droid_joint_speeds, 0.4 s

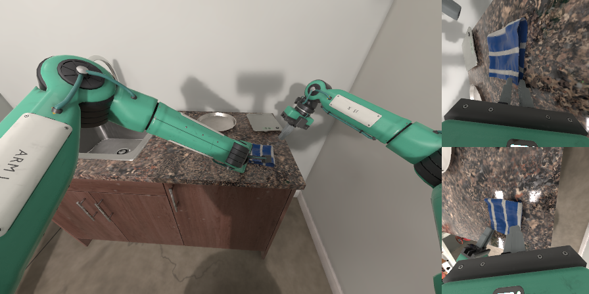R joints 89 49 -79 77 -72 88 -149, 687 -309 1007, 1 41 -91, -4 -91 -41, 0. L joints 114 -1 -126 97 -130 41 9, 639 -153 935, 64 -37 -67, -58 34 -74, 14. Torso joints 577. Camera 143 -8 1382, 79 -5 -61, -7 -100 0

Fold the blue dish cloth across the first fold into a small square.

[0.00, 0.00, 0.00, 0.00, 0.00, 0.00, 0.00, 1.00, 0.05, 0.06, 0.02, 0.16, -0.06, 0.07, 0.12, 0.84, -0.002]
